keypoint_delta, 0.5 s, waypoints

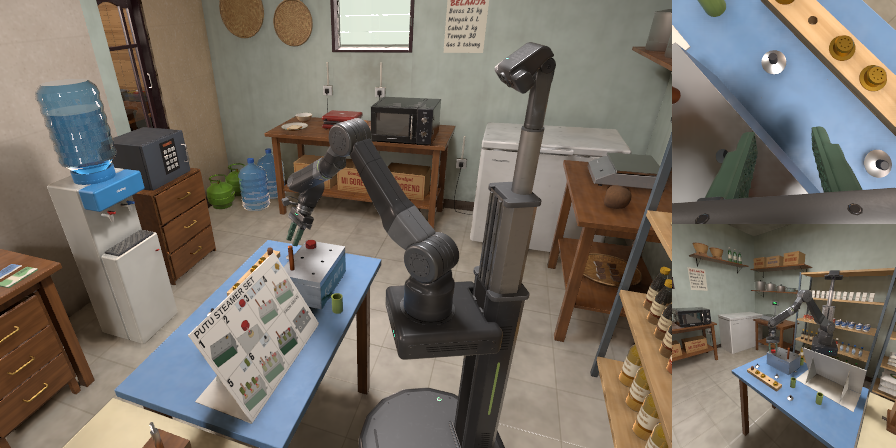R -201 829 1441, -40 89 -24, -52 0 86, 44. Base. Camera 998, -2 47 88, 100 4 0

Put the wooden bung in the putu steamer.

R449539565439497565520496582 B500500500
